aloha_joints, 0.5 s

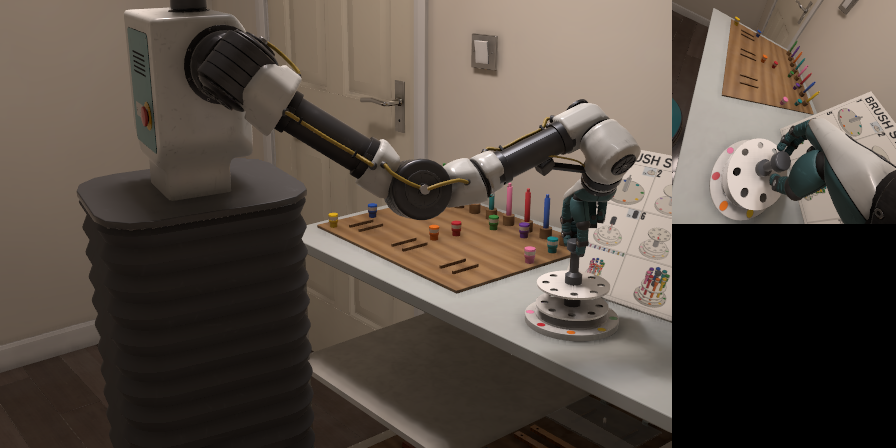R joints 46 22 64 52 -99 -66, 575 -324 153, -1 -1 -100, 43 90 -1, 34, tips 15 22 125, 24 72 126, 7 71 125, -10 40 66, -22 39 59. Torso joints 402. Base. Camera -415 -1450 691, 40 86 -32, 90 -43 -3
[0.809, 0.391, 1.118, 0.908, -1.722, -1.145, 0.36, 0.015, 0.022, 0.125, 0.024, 0.072, 0.126, 0.007, 0.071, 0.125, -0.010, 0.040, 0.066, -0.022, 0.039, 0.059, 0.402, 0.000, 0.000, 0.000]

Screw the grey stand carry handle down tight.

[0.898, 0.375, 0.971, 0.903, -1.791, -1.337, 0.36, 0.015, 0.022, 0.125, 0.024, 0.072, 0.126, 0.007, 0.071, 0.125, -0.010, 0.040, 0.066, -0.022, 0.039, 0.059, 0.402, 0.000, 0.000, 0.000]
